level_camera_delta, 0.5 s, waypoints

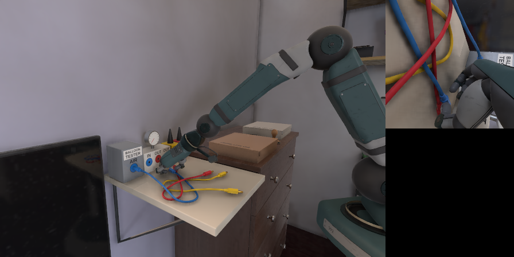R -81 290 678, -16 76 63, -91 14 -39, 13, tips 17 27 106, 17 67 108, 6 43 74. Base. Camera 298, 0 19 98, 100 0 0

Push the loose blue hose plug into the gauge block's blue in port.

R488506491500497500499t500501501i500500500m500500500
